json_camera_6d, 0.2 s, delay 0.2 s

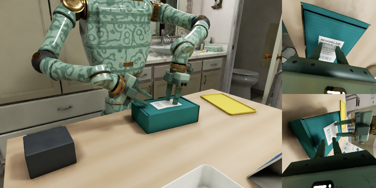R 22 21 742, 77 38 51, 48 -88 -6, 22. L 129 24 795, -15 96 25, 44 29 -85, 44. Base. Camera 372, 0 -94 -33
{"right": {"position": [0.022, 0.021, 0.742], "rotation": [-0.422, -0.290, 0.859, 0.477, -0.877, -0.062], "gripper": 0.022}, "left": {"position": [0.129, 0.024, 0.795], "rotation": [0.885, 0.022, 0.464, 0.439, 0.291, -0.850], "gripper": 0.044}, "base": [0.000, 0.000, 0.000]}

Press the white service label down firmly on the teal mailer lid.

{"right": {"position": [-0.045, -0.006, 0.703], "rotation": [-0.422, -0.290, 0.859, 0.474, -0.878, -0.064], "gripper": 0.069}, "left": {"position": [0.130, 0.028, 0.797], "rotation": [0.885, 0.020, 0.466, 0.439, 0.300, -0.847], "gripper": 0.044}, "base": [0.000, 0.000, 0.000]}
